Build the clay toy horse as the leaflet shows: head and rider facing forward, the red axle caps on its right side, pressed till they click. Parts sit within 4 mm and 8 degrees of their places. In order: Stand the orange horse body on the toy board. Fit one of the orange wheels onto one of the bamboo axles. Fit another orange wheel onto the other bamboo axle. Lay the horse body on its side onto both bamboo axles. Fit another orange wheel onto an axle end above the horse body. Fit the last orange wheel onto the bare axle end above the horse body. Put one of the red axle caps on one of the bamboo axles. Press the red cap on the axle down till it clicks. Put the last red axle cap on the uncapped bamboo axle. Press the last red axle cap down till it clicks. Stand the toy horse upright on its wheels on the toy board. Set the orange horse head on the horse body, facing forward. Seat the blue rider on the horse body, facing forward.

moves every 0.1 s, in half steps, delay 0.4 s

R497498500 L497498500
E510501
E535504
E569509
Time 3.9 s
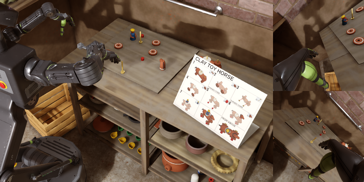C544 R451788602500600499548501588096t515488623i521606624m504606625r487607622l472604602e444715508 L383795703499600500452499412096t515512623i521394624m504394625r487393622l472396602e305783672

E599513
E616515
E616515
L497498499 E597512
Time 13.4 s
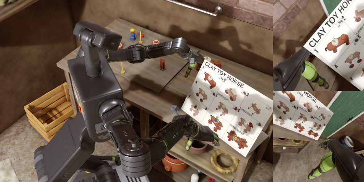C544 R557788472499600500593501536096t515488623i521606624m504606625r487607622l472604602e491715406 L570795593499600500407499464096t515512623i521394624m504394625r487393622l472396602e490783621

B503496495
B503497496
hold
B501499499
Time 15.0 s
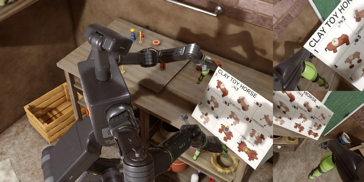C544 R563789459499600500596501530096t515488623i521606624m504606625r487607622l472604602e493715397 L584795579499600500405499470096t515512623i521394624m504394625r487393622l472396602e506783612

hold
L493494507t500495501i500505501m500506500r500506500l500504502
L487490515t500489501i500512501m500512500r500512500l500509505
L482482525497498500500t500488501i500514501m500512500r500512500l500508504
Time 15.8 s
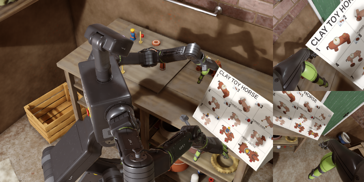C544 R563788459499600500596501529096t515488623i521606624m504606625r487607622l472604602e493715397 L583794580499600500404499471092t515507624i521400626m504400625r488399622l472400604e506783612

L511462509472484505500t500490500i500503500m500501500r500505500l500508500
L512462508470482506500t500498500i500504500m500504500r500504500l500502500
L514464509470482506500t500499500i500503500r500502500l499504499
L512464508470482506500t501486498i500511499m500507499l500504500
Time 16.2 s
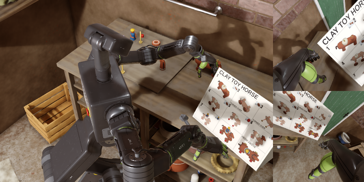C544 R563788459499600500596501529096t515488623i521606624m504606625r487607622l472604602e493715397 L581789585497600491406494465061t515491624i521416626m504415625r488415622l473410609e505781615

L510464507472482505500t500499500i500501500m500502500l500503500
L511464506472482505500i500498500l500501500
L513468502470482506500
L516474493470482506500
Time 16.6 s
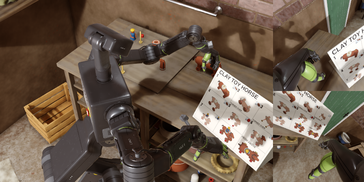C544 R563788459499600500596501529096t515488623i521606624m504606625r487607622l472604602e493715397 L584781586496595468412481456048t515484624i521423626m504421625r488422622l473416609e509777612

L517478486472482505500e510486490
L516482482473482503500e504486502
L515486481474484505500e501492499
L510490485480488505500e503496494
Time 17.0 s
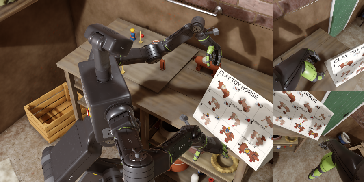C544 R563788459499600500596501529096t515488623i521606624m504606625r487607622l472604602e493715397 L587773586497585448420467450044t515482624i521424625m504423625r488422622l472420609e512773610

L506492492487492501500e501498499
L502496496494496500500
hold
hold
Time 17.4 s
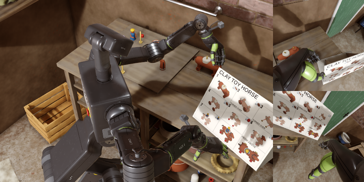C544 R563788459499600500596501529096t515488623i521606624m504606625r487607622l472604602e493715397 L592769581502572431429453448045t515483624i521423625m504423625r488422622l472421609e514770609

hold
hold
hold
hold
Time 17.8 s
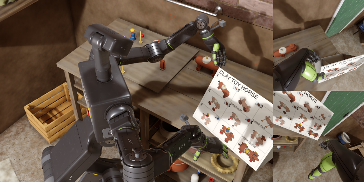C544 R563788459499600500596501529096t515488623i521606624m504606625r487607622l472604602e493715397 L593768579504568427431449448045t515483624i521423625m504423625r488422622l472421609e514770608

L494496503
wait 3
L499502496t500488500i500512500m500512500r500512500l500512500
L499506490
L499512482t500498500i500501500m500501500r500506500l500506500e497506500
L501520475t500492498i500504499m500502499r500504500l500504500e494506505
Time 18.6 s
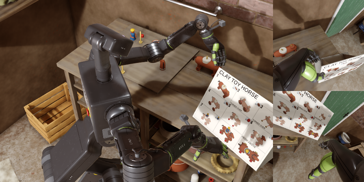C544 R563788459499600500596501529096t515488623i521606624m504606625r487607622l472604602e493715397 L593768580504568427431449448045t515483624i521423625m504423625r488422622l472421609e514770608

L501524472t500498499m500502499l500502500e497510500
L500522473t501489498i500509499m500507499e497516494
L499514479500502500500t501486496i500510498m500506499e500508494
L500508486t501484495i500509498m500505499e499500501
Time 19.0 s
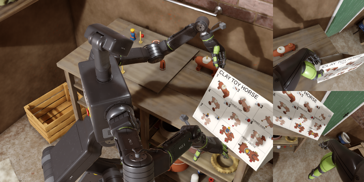C544 R563788459499600500596501529096t515488623i521606624m504606625r487607622l472604602e493715397 L593770576504568427431449448029t515475625i521431626m504431626r488432622l472431609e514771608

L500504494t499504501i500498500m500499500
L497500500t499511504i500493502m500498501
Lt499514504i500492502
Lt500501502i500501501m500503501r500506500l500505500
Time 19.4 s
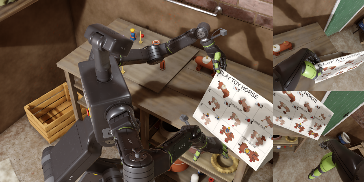C544 R563788459499600500596501529096t515488623i521606624m504606625r487607622l472604602e493715397 L594775571504568427431449449008t516462621i521441624m504437624r488435622l472433609e513773608

Li500504500
Lt500495500i500505500m500505500r500506500l500506500
Lt500494500i500505500m500505500r500506500l500506500
Lt500495500i500505500m500505500r500506500l500506500
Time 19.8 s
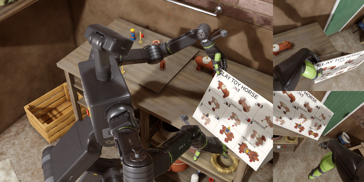C544 R563788459499600500596501529096t515488623i521606624m504606625r487607622l472604602e493715397 L594776570503568427431449449020t515470624i521435625m504436625r488435622l472433609e513773608

Lt500495500i500506500m500505500r500506500l501506500
Lt500495500i500506500m500505500r500500499l501505500
Lt500495500i500506500m500505500
Lt500496498i500502499m500501499r500502499l500504500
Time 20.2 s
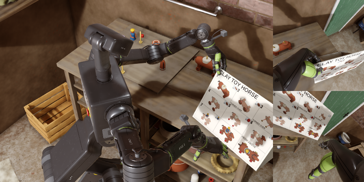C544 R563788459499600500596501529096t515488623i521606624m504606625r487607622l472604602e493715397 L594776570503568427431449449008t515465625i521442626m504442625r487443622l472441609e513773608

Lt501488495i499505497m500502498r500501500
Lt502481492i499509495m500504497r500502499
Lt502480492i499510495r501502499
Lt502480492i499511495m501506497l500501500
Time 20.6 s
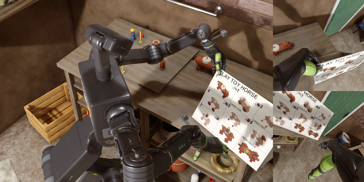C544 R563788459499600500596501529096t515488623i521606624m504606625r487607622l472604602e493715397 L594776570504568427431449449000t515462625i521446627m504446626r487444621l473447609e513773608

L494498505t502481493
L491498511
L484498518500498500500m500506498r500502499
L476498525500496500500
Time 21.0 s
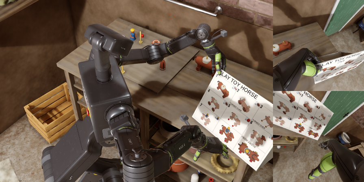C544 R563788459499600500596501529096t515488623i521606624m504606625r487607622l472604602e493715397 L594776570503568427431449449000t515459624i521446625m504446625r488446621l472449609e513773608

L472498532500496500500
L469498534500496500500
L469498534500496500500
L469498534500496500500
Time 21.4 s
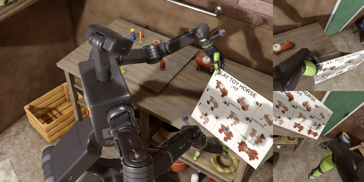C544 R563788459499600500596501529096t515488623i521606624m504606625r487607622l472604602e493715397 L592776573504568427431449448000t515459624i520446625m504446625r488446621l472450610e512774609

L468498533497496500500
L469498531497496500500
L469498534500496500500e474504527
L469498534500496500500e469496537
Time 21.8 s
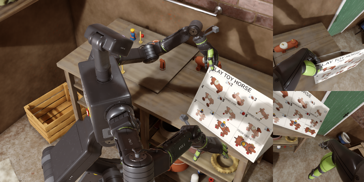C544 R563788459499600500596501529096t515488623i521606624m504606625r487607622l472604602e493715397 L586776580507569428433450446000t515459624i520446626m504446625r488446621l472450610e507777615

L468498533500496500500e468496536
L468498533500496500500e471502527
L471498533e472504523
L471498530499498501500e471500524
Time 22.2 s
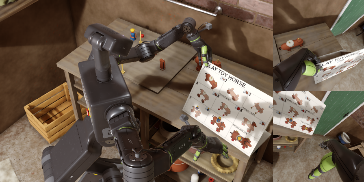C544 R563788459499600500596501529096t515488623i521606624m504606625r487607622l472604602e493715397 L579776587509568427434450444000t515459624i520446626m504446625r488446621l472450610e502779620

L474498527500496500500e471494527
L482498519e477492522
L488498511e484494515
L494498505
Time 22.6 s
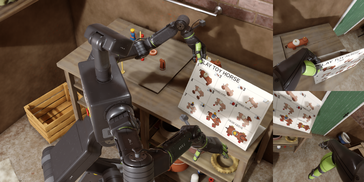C544 R563788459499600500596501529096t515488623i521606624m504606625r487607622l472604602e493715397 L573776594511568428436450442000t515459624i520446626m504446625r488446621l472450610e495779627

hold
hold
hold
hold
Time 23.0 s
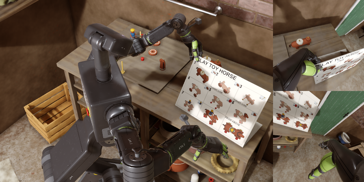C544 R563788459499600500596501529096t515488623i521606624m504606625r487607622l472604602e493715397 L570776597513568428436450441000t515459624i520446626m504446625r488446621l472450610e490778632

Lt501491497i500506498m500503499r500501500
Lt500499500i500501500m500501500r500501500
Lt500502500i500498500m500498500r500498500l500498500
Lt500504500i500496500m500496500r500495500l500495500
Lt500510499i500489499m500489499r500489500l500485500
Lt500513499i500488499m500488499r500488500l500481500
Lt500510500i500491500m500491500l500486500
Lt500505500
Lr500499501
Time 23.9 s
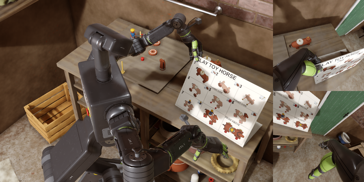C544 R563788459499600500596501529096t515488623i521606624m504606625r487607622l472604602e493715397 L570776597513568428436450441003t515462625i520444626m504445626r488445621l472448609e490778632

Li500501500
L496494504
L491488514
L488478528
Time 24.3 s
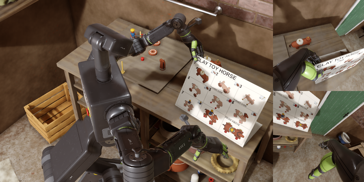C544 R563788459499600500596501529096t515488623i521606624m504606625r487607622l472604602e493715397 L570776597512568428436450441026t515474624i521432625m504433625r488433621l472431610e490778632

L483466543t500499500
L488470555504500502500t500512500i500487500m500488500r500489500l500488500e489466521
L505486558513502505500t500524500i500475500m500480500r500481500l499478499e498462515
L525510562521502508500t500528500i500473500m500475500r500473500l499476497
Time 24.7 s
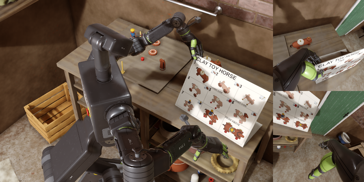C544 R563788459499600500596501529096t515488623i521606624m504606625r487607622l472604602e493715397 L569774599512568428436450442026t515474624i521433625m504433625r488433622l472431610e489777632

L543534561529502511500t500519500m500481500l501484496
L556548563534502513500r500488499
L560552562535502514500
L561554563538502514500
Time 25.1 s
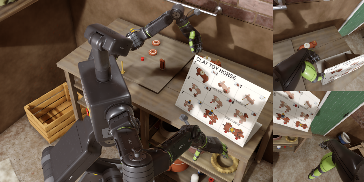C544 R563788459499600500596501529096t515488623i521606624m504606625r487607622l472604602e493715397 L569770611510573432437452439057t515489625i521416626m504419626r488419622l471414610e488771636

L560554562538502511500
L557552561538502511500
L556550560535500511500
L548542548531500510500
